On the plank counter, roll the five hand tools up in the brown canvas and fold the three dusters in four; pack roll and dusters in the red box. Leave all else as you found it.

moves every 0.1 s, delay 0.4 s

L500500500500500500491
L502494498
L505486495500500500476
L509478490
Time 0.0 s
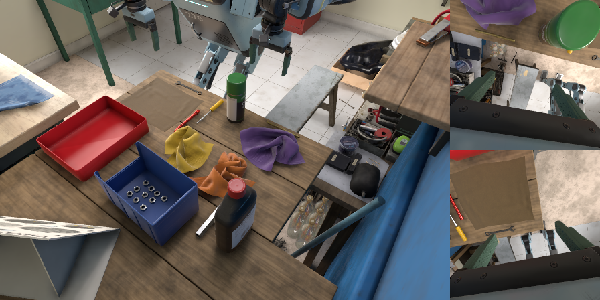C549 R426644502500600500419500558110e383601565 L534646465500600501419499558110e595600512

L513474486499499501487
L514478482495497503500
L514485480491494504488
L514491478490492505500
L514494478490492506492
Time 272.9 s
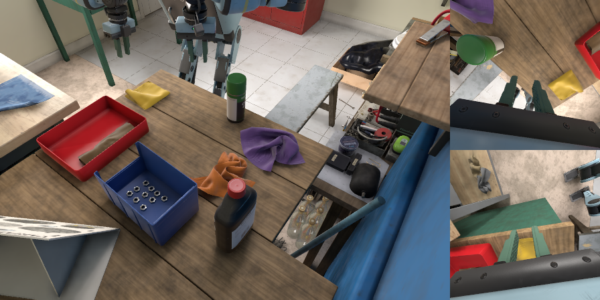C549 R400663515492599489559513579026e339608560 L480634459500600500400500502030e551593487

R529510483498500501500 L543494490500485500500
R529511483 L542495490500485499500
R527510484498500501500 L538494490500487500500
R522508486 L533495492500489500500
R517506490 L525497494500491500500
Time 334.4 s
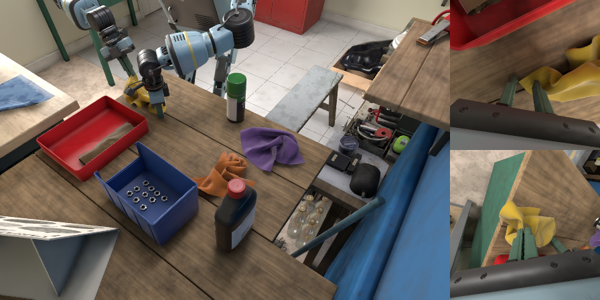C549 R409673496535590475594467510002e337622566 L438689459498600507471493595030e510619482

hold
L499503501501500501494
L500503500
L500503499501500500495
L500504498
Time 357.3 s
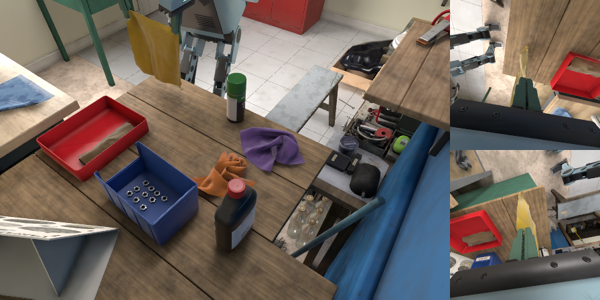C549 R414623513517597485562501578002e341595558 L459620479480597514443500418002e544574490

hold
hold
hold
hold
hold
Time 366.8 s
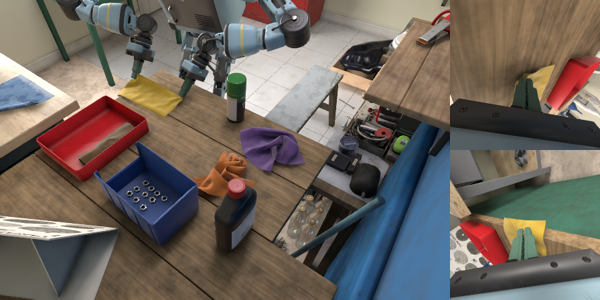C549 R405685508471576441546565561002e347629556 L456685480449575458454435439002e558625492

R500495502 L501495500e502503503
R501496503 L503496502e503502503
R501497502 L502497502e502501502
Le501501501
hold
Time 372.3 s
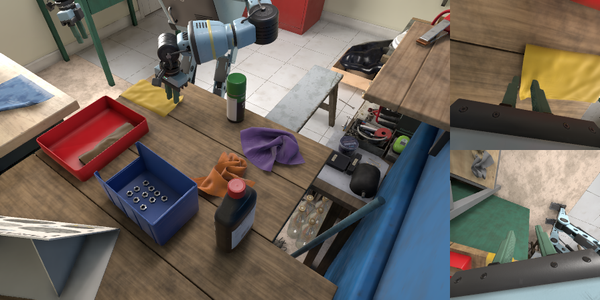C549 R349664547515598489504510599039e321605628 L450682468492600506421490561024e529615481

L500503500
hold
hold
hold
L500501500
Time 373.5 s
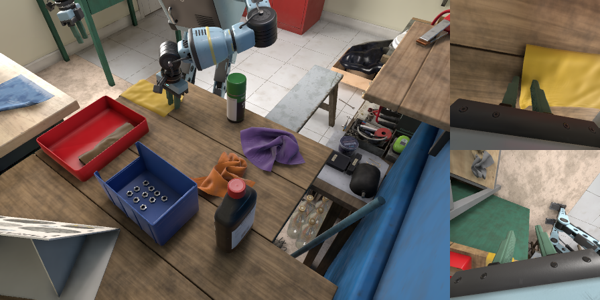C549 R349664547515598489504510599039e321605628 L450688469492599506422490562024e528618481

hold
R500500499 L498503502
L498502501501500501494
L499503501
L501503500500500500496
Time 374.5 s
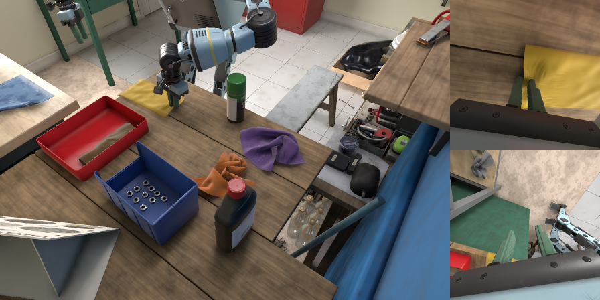C549 R349664547515598489504510599039e321605627 L450689468492599506422490562011e528618481

hold
L502503499
hold
L502504499
L502504499
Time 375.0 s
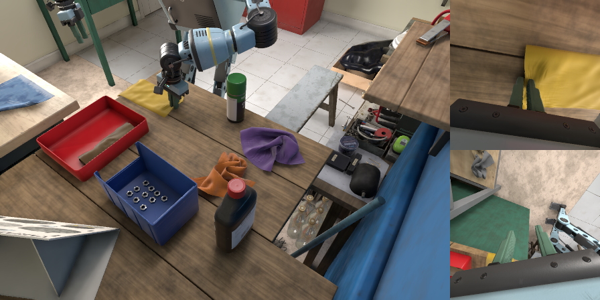C549 R349664547515598489504510599039e321605627 L450689468492599506422490562009e529618481

hold
hold
L500500500500500500500
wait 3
L500500500
hold
hold
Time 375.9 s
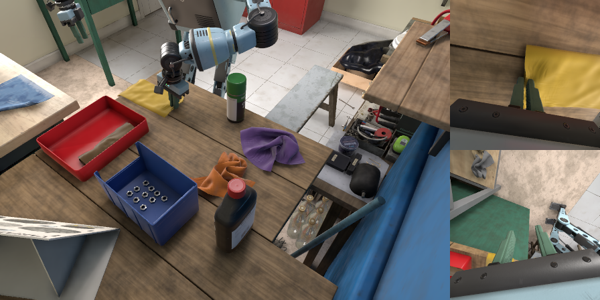C549 R349664547515598489504510599039e321605627 L450688468491599506422489562007e529618481

hold
hold
L500500500
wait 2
L500501500500500500495
L500501500500500500497
L501501500500500500505
hold
L500500499500500500495
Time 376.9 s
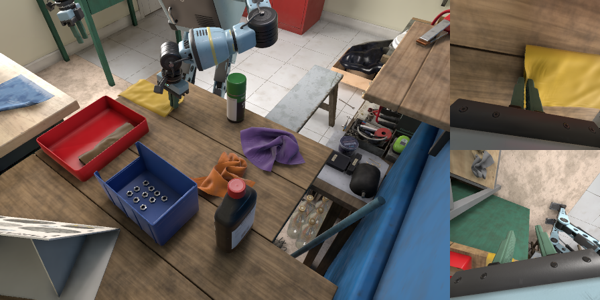C549 R349664547515598489504510599039e321605627 L450688468491599506422489562005e529618481

hold
hold
hold
hold
hold
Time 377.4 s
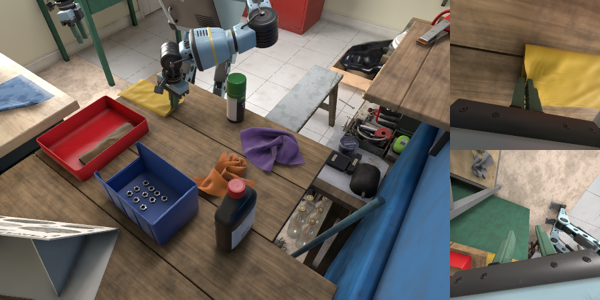C549 R349664547515598489504510599039e321605627 L450688468491599506423489562002e529618481

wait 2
L502502499500500500510
L504504498500500499516
L505502497
L504498497
hold
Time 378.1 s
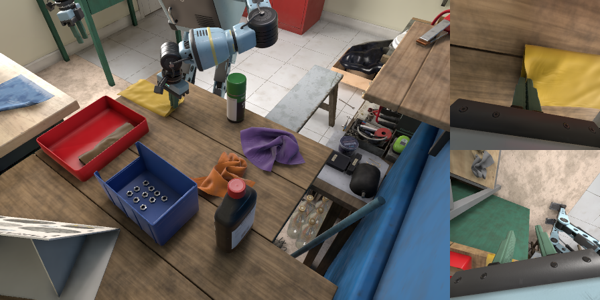C549 R349664547515598489504510599039e321605627 L450688468491599506423489562002e529618481

hold
hold
hold
R502501498500504498500 L500498500
R505502495500508496500 L501495500
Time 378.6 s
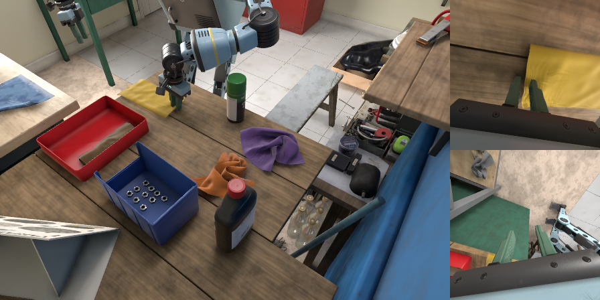C549 R349664547515598489504510599039e321605627 L452688467492599507422490562018e530618482

R508502493501512494500 L501492499500499501500
R510502492501514493503 L501491499501499501500
R510503491501515493500 L502491499501499501500
R510503490500516493500 L502491500501499501503
R510503490500516492500 L501491500
R510503491500516492500 L501491499
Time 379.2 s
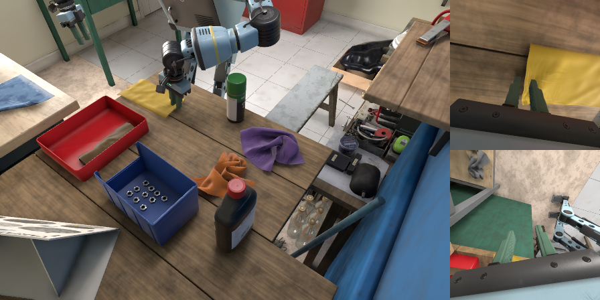C549 R351664545520597488518508598039e321605626 L452686467491599506422489562018e531617482

R509503491501515493500 L501491499501499501500
R509503490501515493500 L502491499
R509503490500515492500 L502491499
R509504491500515492503 L502490499500499501500
R509504491501515491500 L503488499500498501500
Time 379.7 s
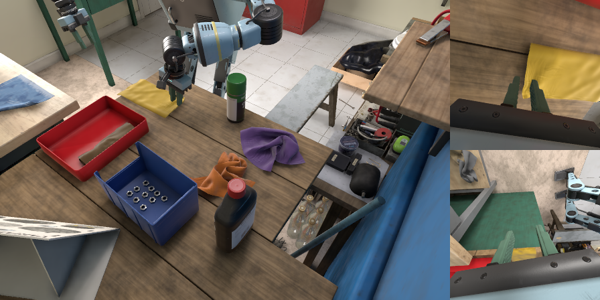C549 R356666540529594482547503588042e321606624 L453681466490599508421487561021e533615482

R510504491502513490500 L504486499500497500503
R510505491502512489500 L506483498500495499500
R510505492503512488500 L507481497499494498500e504486500
R510505492503511488500 L508480496499493497500
R511505492503511487500 L507480496499493497500
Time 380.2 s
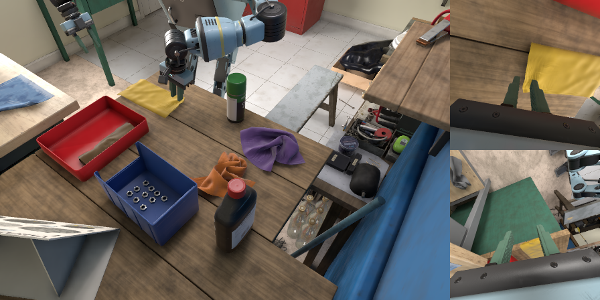C549 R361668535536590474569493572045e321608622 L454675466488599508420486558021e535614482

R510506491502511487500 L508481497500494498500
R510506491502511487500 L508480497499494498503
R510505492503511488500 L508480497499493498500
R510505492503511487500 L507479497499493498500
R510506491503511487500e500503495 L508480496499494497500
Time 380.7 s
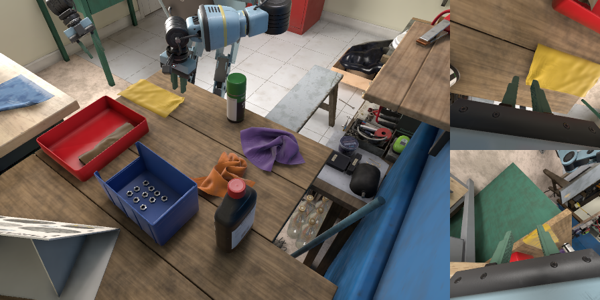C549 R367671530550581470579472555045e320610620 L458665464491599505413490549024e537608482

R509506491503511487500e500503494 L508480496499494497500
R509505491502511488500 L508481497499493498500
R509505491502512488500 L509481497499493498503
R510504491503512487500 L510481496499494498500
R509505491503511487500 L511483496499493498500e504489502
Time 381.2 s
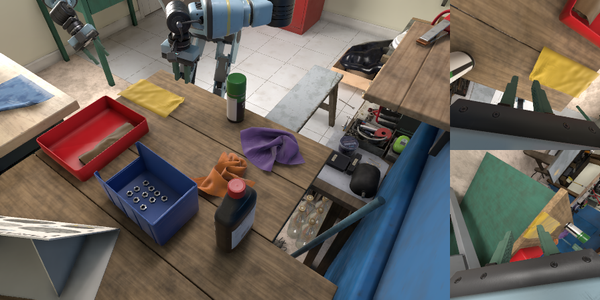C549 R372674525561570462579451536045e320612617 L462654462495600502408494538027e539602482

R510506491503509487500 L515484496500491498500e507490503
R510507491503508487500 L521484495500490498500e513492505
R512507490503507487500 L529485492500488499500e521493508
R513507490503505487500 L535488492500486500500
R513507490503504487500 L539490492500484500500
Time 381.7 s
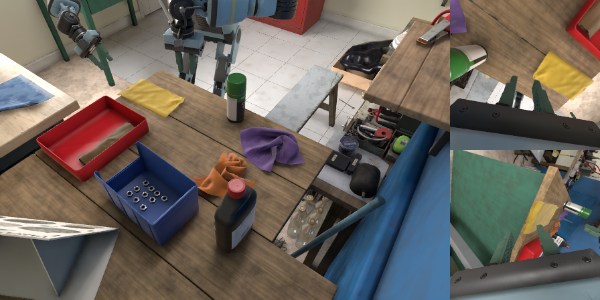C549 R377677521567557452571431517045e321616616 L468644460498600500403498526030e542597483

R513507491503504487500 L540491491500484500500
R512506491503504487500 L540492491500485499500
R511507490503504487500 L540491491500485499500
R512507490503504487500 L539491492500485500500
R513507491503504487500 L539492492500485500500e522497515
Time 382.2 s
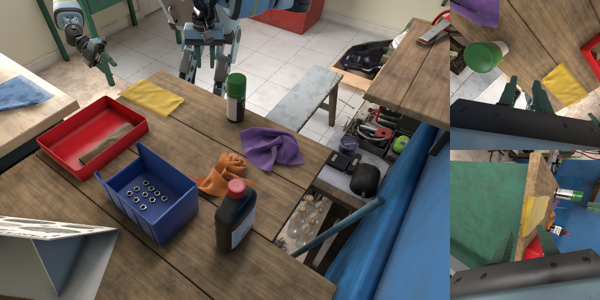C549 R384681515574543448553415506045e322623611 L485637456499600500400499500030e553595488

R512506491503504487500 L540492491500485500500
R511506491503504488500 L539491491500485500500
R510506491503503489500 L535492492500487500500
R509506492503503490500 L530493494500489499500
R507504494502503492500 L523495495500491499500
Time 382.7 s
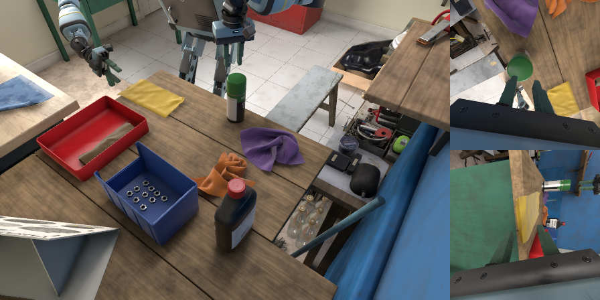C549 R390685510578528444531405497045e325633606 L506633451500600500404499473030e567595495

R505503497501502495500 L516497497500494500500
L508498498500497500500
R501501499500500499500
hold
R500500500
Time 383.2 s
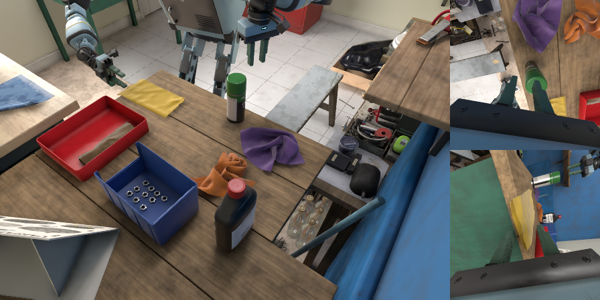C549 R395687506579516441513401491045e329643604 L523629448500600500412500453030e574595501

R500500500500500500503
R501501499
R503501498
R505502497
R505502497
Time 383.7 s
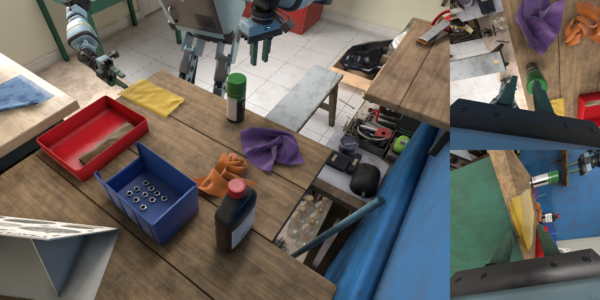C549 R395687506579515441512401491045e330644603 L524629447500600500413500451030e575595502

R505502497499500499500
R504502497499500499503
R504502497500500500504
R504501497500500500500
R505501497
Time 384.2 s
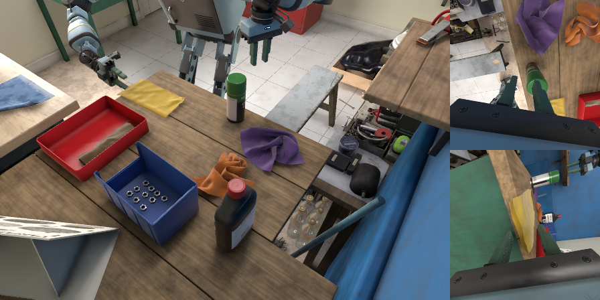C549 R397688505579515441512401491048e331645602 L524629447500600500413500451030e575595502

R505502497
R505502496
R505501496
R504500497
R504500497
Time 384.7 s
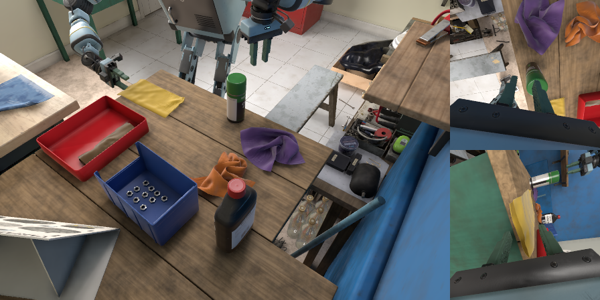C549 R400689503579513441511401492052e332647600 L524629447500600500413500451030e575595502

R505501497
R505501496
R505501496
R504500497
R504500497
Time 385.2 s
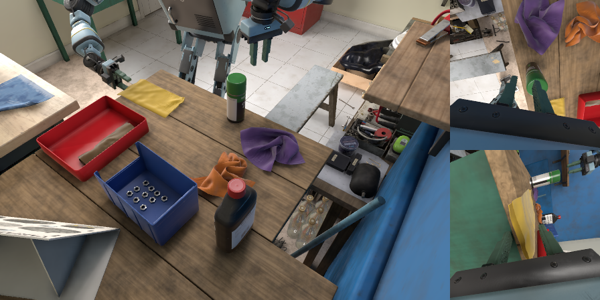C549 R402690501579514441511401492052e333648598 L524629447500600500413500451030e575595502

R503500497
hold
R500500500
hold
hold
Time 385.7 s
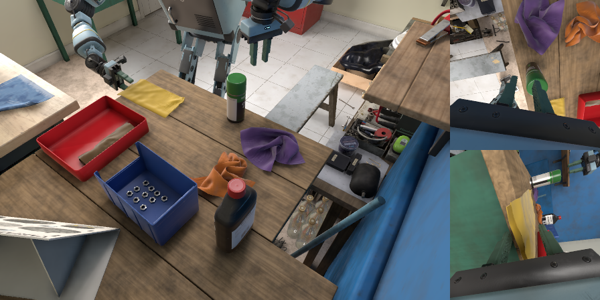C549 R405690499579513441511401492052e334649596 L524629447500600500413500451030e575595502

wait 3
R499500501500500500494
R498500501500500500484
R498499501
R498499501500500500480
R499498501
R499498501500500500478
R499497501
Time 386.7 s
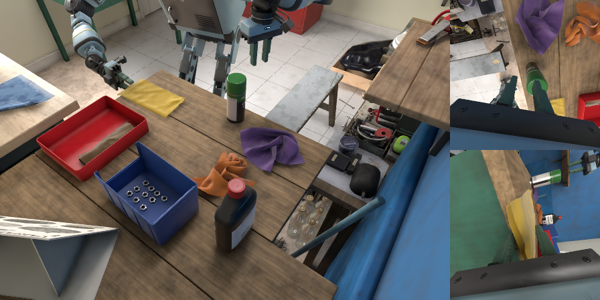C549 R404690500579514441511401492036e334649596 L524629447500600500413500451030e575595502

R500497500
hold
hold
hold
hold
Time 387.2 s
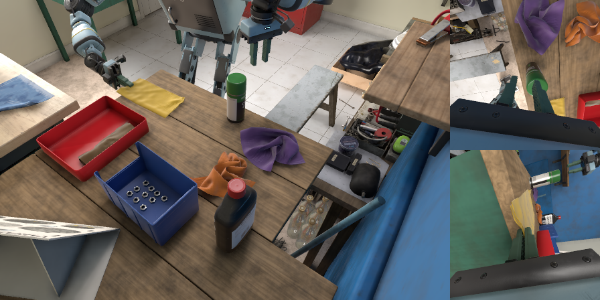C549 R404689500579514441511401492002e334649597 L524629447500600500413500451030e575595502

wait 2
R498497501501500501500
R497493503503500504500
R495490504505500506500
R494488505506500507500
R493487505506500508500
R494486505506500508500
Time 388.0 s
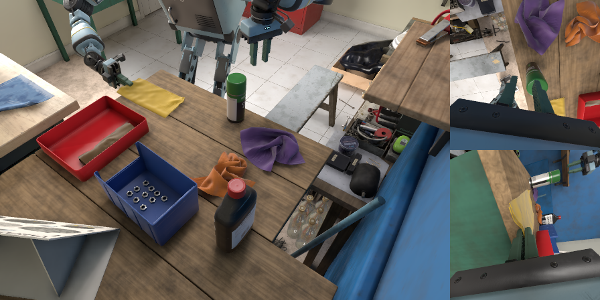C549 R403688500579515441512401491002e333648597 L524629447500600500413500451030e575595502

R494487505506500508500
R494487505506500508500
R493487505507499509500
R493487505507499509500
R494487504507500509500
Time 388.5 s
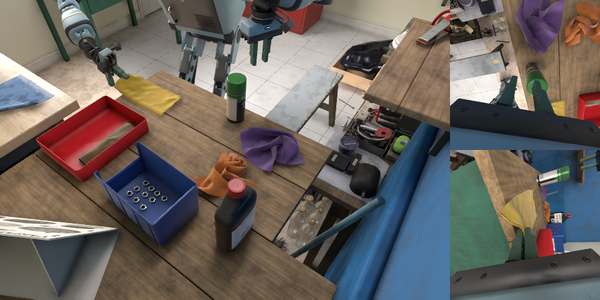C549 R400681503576532443525405481002e326633596 L524629447500600500413500451030e575595502

R494487505507500509500
R494486505507500509500
R493486505507500509500
R493486504507499510500
R494487504507499510500
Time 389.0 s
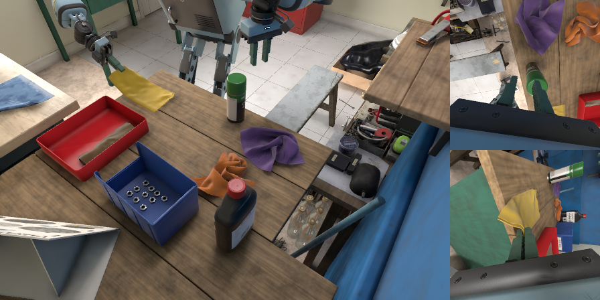C549 R397674505569550448539413470002e323611592 L524629447500600500413500451030e575595502

R494487504506500509500
R494489504505500507500e511471495
R496492503504500505500e507482498
R497495502503500504500e504489500
R498497501
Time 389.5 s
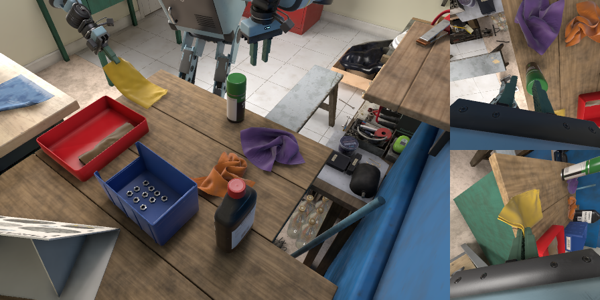C549 R393666508560567455553425460002e327587586 L524629447500600500413500451030e575595502

hold
hold
hold
R499500502501500501500
R497500503
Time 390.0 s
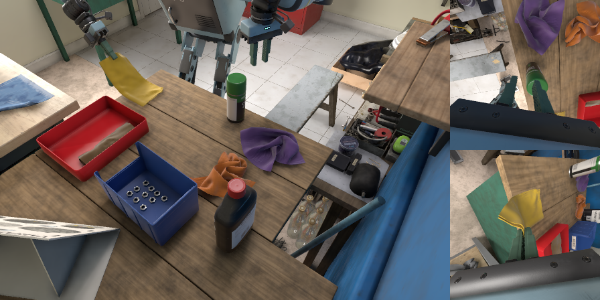C549 R391663509555573459558432456002e330577586 L524629447500600500413500451030e575596502

R496500503501500501500e498501504
R496500503501500501500e497502505
R496500503501500502500e498501504
R497500503e499501503
R498500502
hold
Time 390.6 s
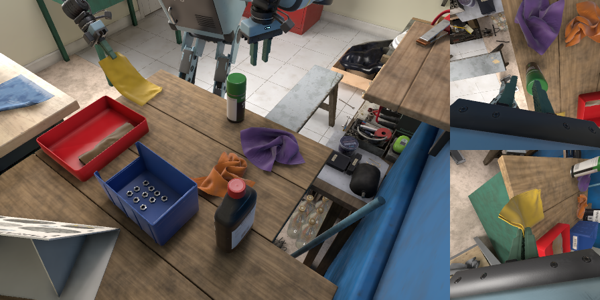C549 R390663510554574460559433455002e330577587 L524629447500600500413500451030e575595502

hold
hold
R504499498503500503500e506492491
R507498495505500506500e513483483
R510497491507500509500e522476473
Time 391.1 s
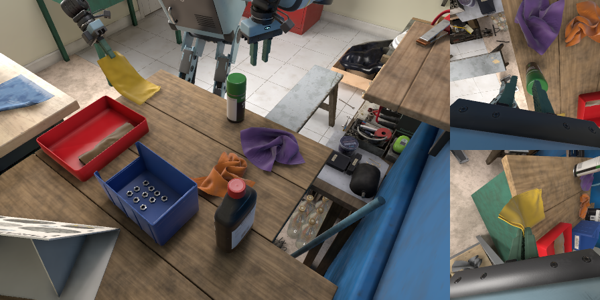C549 R389663511553575460560434455002e329577588 L524629447500600500413500451030e575595502

R512498490508500511500e529472469
R514496489508500512500e532473469
R514497491509500512500e531480471
R513497490509500512500e529486473
R513499490509500512500e527492473
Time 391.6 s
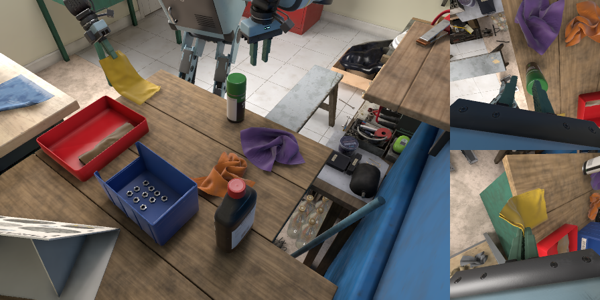C549 R392662509545583467566444450002e334571582 L524629447500600500413500451030e575595502

R514501489508500511500e525498474
R514503489507500511500e524502474
R515506490508500510500e523506474
R515506489507500510500e522510474
R515508489507500510500e522514474
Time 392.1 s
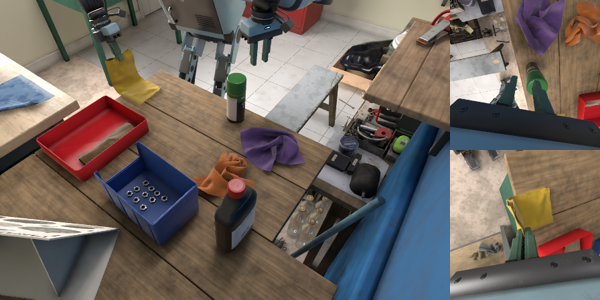C549 R399661503526595481576468443002e350562566 L524628447500600500413500451030e575595502

R515508489507500510500e523515475
R515509489507500509500e523518476
R515510489507500509500e523520477
R514511490507500510500e528518478
R513512490506500510500
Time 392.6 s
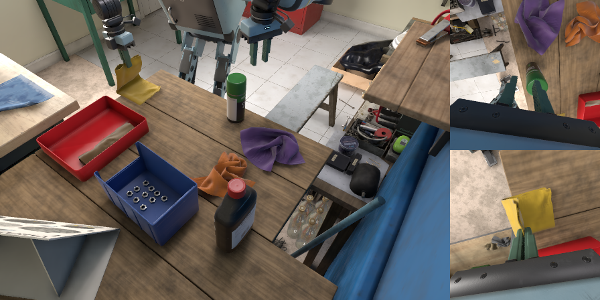C549 R407664497507600495580491440002e362566552 L524629447500600500413500451030e575595502

R513514491506500510500
R512514492507500509500
R511516493507500509500e528526484
R510516493506500509500e523531486
R509515494505500508500e521530489 Le500500500
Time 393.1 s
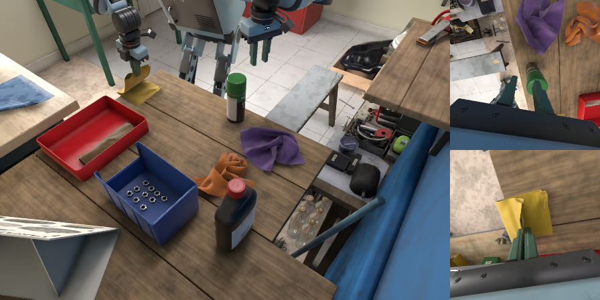C549 R415670492490599508579513441002e376575540 L524629447500600500413500451030e575596502

R508514495505500507500e519528492
R506509496504500505500e514522495
R504506497502500503500e509515497
R502503498501500502500
hold
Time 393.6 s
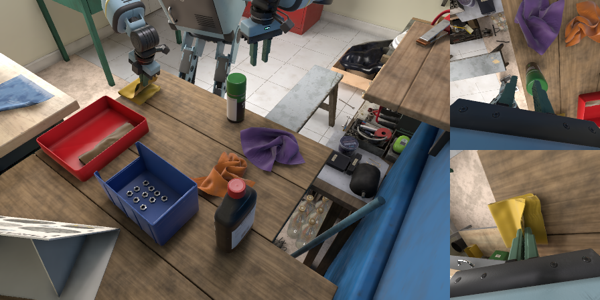C549 R420678488474595519576532443002e391589532 L524629447500600500413500452030e575595502

hold
hold
hold
hold
hold
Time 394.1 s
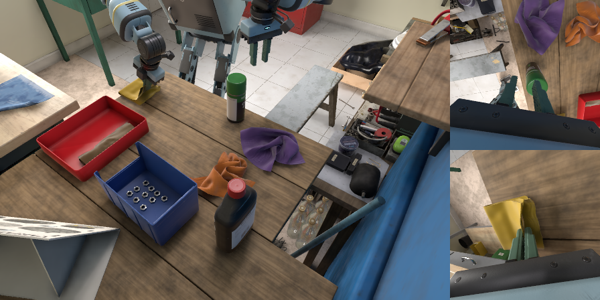C549 R422681487470593523574537444002e396597530 L524629447500600500413500451030e575595502

R500502499
R499504499500500501500e499508499
R500506499501500501500e500512499
R500508499501500501500e501513499
R500507499501500502500e502512500
R500507500e502512499
R500504499e500508500
R500503499e499507500
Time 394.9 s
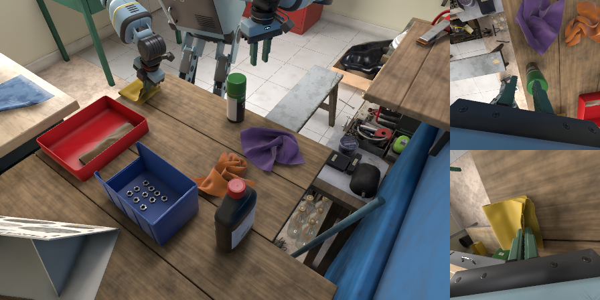C549 R422682487470592523574538445002e396599530 L524629447500600500413500451030e575596502

hold
hold
R500500500
hold
R500500501500500501510
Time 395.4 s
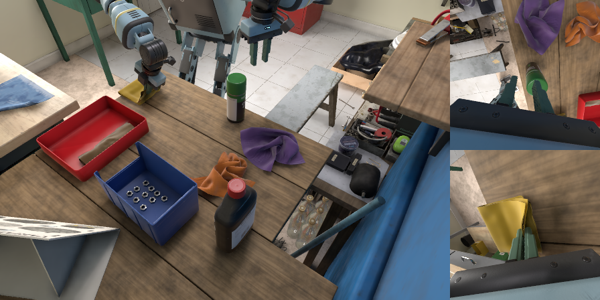C549 R422685486468592524573540445002e396605530 L524629447500600500413500451030e575595502

R499500501500500501506
R498499502500500500510
R497498502
R498496501
R501495500
R502495499
